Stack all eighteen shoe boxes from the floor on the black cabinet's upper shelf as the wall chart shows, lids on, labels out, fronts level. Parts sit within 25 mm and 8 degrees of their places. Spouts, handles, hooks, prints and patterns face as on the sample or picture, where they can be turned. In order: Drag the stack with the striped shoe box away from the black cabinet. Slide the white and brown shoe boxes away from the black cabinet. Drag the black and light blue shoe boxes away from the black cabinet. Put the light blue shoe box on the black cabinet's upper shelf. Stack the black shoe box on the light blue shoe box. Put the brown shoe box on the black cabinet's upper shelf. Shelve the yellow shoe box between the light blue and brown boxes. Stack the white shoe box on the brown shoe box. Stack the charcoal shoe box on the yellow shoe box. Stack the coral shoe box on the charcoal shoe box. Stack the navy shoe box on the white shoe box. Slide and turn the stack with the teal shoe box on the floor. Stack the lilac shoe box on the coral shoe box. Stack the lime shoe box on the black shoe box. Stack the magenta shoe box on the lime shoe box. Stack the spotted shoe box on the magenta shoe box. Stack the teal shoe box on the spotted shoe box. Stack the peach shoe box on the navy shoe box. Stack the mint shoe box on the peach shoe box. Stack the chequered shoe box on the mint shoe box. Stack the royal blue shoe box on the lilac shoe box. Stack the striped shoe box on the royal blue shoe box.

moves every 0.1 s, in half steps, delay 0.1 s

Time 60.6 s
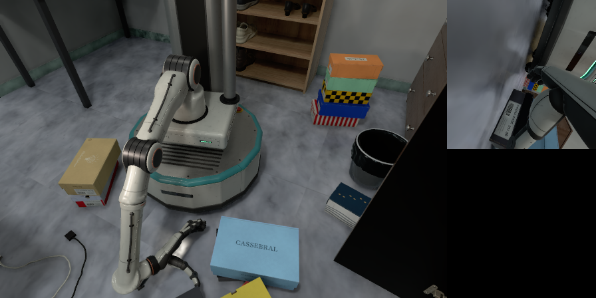C543 R473753362592539498502500600136t521456655i530676656m506677657r482678651l459670628e433642391

hold
hold
hold
hold
R517504500500498500500
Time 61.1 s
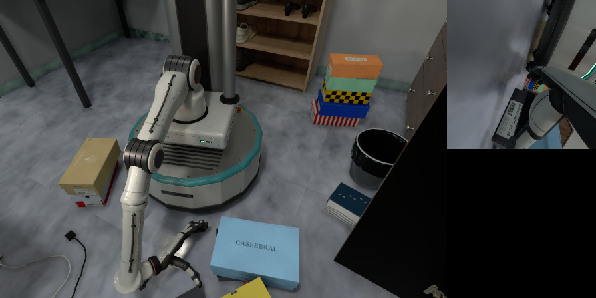C543 R474754362592539498503500600136t521456655i530676656m506677657r482678651l459670628e434642391

R536508501
R541506502
R534500500500500500500
R532498499
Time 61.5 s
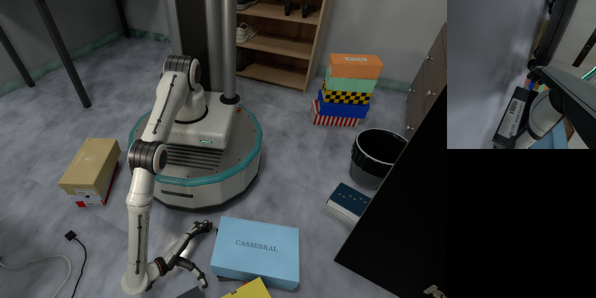C543 R480755362592539499502500600136t521456655i530676656m506677657r482678651l459670628e437643390

R531498502
R528498501
R526496501
R521498502
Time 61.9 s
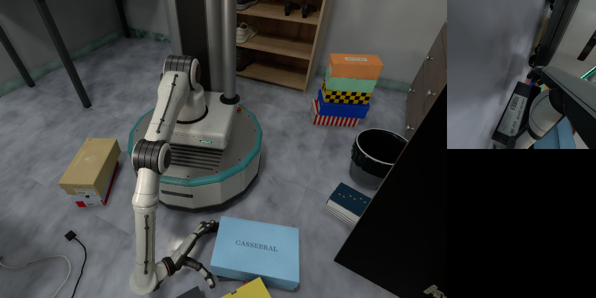C543 R487755362592539499502500600136t521456655i530676656m506677657r482678651l459670628e441642389

R514498499t501501503i500497503m500497503r500497503l501495505
R510498500t500506507i500495505m500495505r500492508
R508498501i500494505r500495505
Ri500494505m500495505r500494505
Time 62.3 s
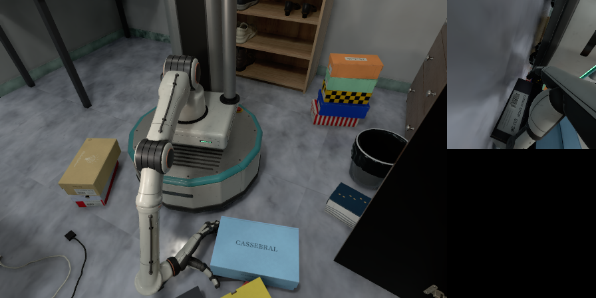C543 R490755362592539498502500600136t522457658i530674659m506674660r482675655l460665633e443641388

Rt499503502i500495504m500495504r500496503
R503498500t499502501m500496503
Rt499502501
R506498501t499502501m500499501
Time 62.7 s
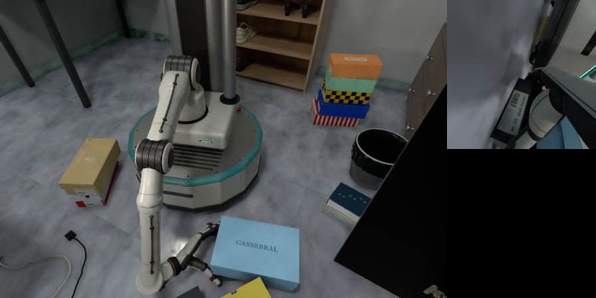C543 R491755362592539498502500600136t522462663i529667664m506668665r482669660l460664634e443641388

R508498501i500498501r500496503l500498502
R510498500t499510505i500493503m500496501r500494505l500496504
R512498499t499518508i500489504m500494501r500497501
R512498499t499513506i500493503m500496501r500496501
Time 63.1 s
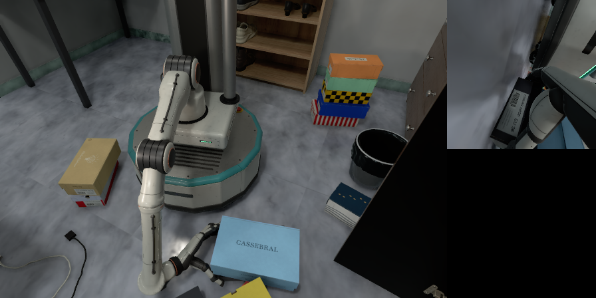C543 R493755362592539499502500600136t523465664i529664666m506666666r482666663l460661636e444640388

R510500500t499508503m500496502r500496501l500498502
Rt499501500i500499502m500498502r500499500
Rt499498498i500500501m500499501r501500500
Rt498497498i500501500
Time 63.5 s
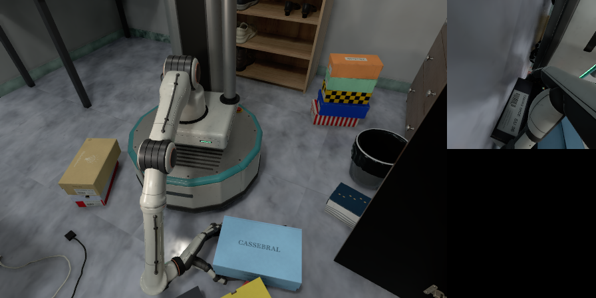C543 R494755362592539499501500600136t523469666i529661668m506664667r482665663l460658638e445641388

Rt498501500i500498502m500497503r500501500l499497502
R502498499t498504501i500496502
Rt499513505i500492504m500494503r500499500l499499501
R502498499t499522508i500486505m500491502r500497501l499503498
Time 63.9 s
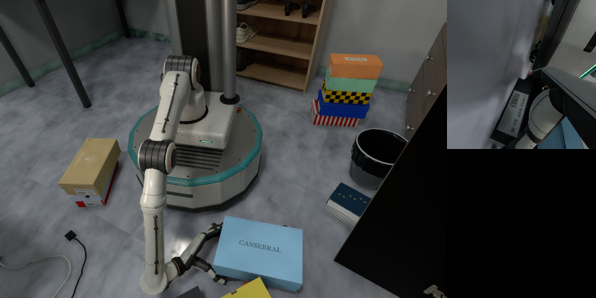C543 R494755362592539499501499600136t523469665i529662669m506664669r482666662l461653642e445641388

Rt500527509i500483506m500489502r500497501
Rt500526508m500490502l500499500
Rt500527507i500482506m500488503r500498501l500496502
hold
